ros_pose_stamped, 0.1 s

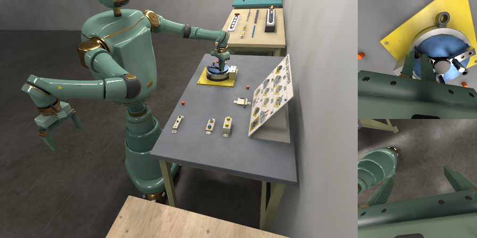R 162 -579 274, 0 0 -100, 0 -100 0, 110. L 447 418 103, 0 0 -100, -79 61 0, 16. Base. Camera 855 -909 805, -40 67 -63, 89 44 -10
right_pose: {position: {x: 0.1622, y: -0.5795, z: 0.2739}, orientation: {x: 1.000, y: 0.000, z: -0.001, w: 0.000}}
right_gripper: {position: 0.1100}
left_pose: {position: {x: 0.4466, y: 0.4182, z: 0.1026}, orientation: {x: 0.441, y: -0.897, z: -0.001, w: 0.002}}
left_gripper: {position: 0.0156}
base: {forward: 0.0000, left: 0.0000, turn_left: 0.000}

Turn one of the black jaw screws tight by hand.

right_pose: {position: {x: 0.1621, y: -0.5793, z: 0.2741}, orientation: {x: 1.000, y: 0.000, z: 0.000, w: 0.000}}
left_pose: {position: {x: 0.4470, y: 0.4183, z: 0.1032}, orientation: {x: 0.655, y: -0.756, z: -0.001, w: 0.002}}
base: {forward: 0.0000, left: 0.0001, turn_left: 0.000}
